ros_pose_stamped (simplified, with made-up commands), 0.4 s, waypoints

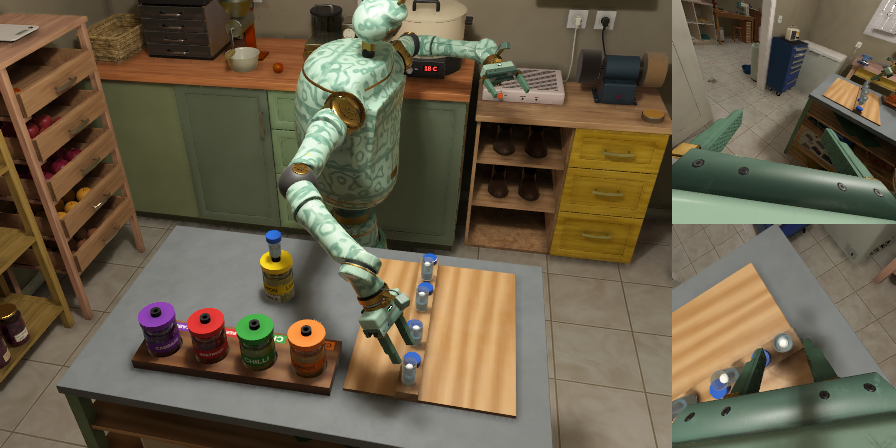R 422 -744 129, 49 -8 -87, -16 -99 0, 52. L 433 375 266, 61 -72 -34, -76 -65 1, 110. Base. Camera 689 -1646 1125, -34 74 -58, 92 39 -3
right_pose: {position: {x: 0.4221, y: -0.7441, z: 0.1287}, orientation: {x: 0.964, y: -0.076, z: 0.254, w: 0.022}}
right_gripper: {position: 0.0521}
left_pose: {position: {x: 0.4335, y: 0.3752, z: 0.2658}, orientation: {x: 0.744, y: -0.341, z: 0.519, w: 0.246}}
left_gripper: {position: 0.1100}
base: {forward: 0.0000, left: 0.0000, turn_left: 0.000}

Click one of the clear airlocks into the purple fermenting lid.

right_pose: {position: {x: 0.4354, y: -0.7429, z: 0.1232}, orientation: {x: 0.963, y: -0.075, z: 0.259, w: 0.025}}
left_pose: {position: {x: 0.4331, y: 0.3757, z: 0.2657}, orientation: {x: 0.744, y: -0.341, z: 0.519, w: 0.246}}
base: {forward: 0.0001, left: -0.0001, turn_left: 0.000}
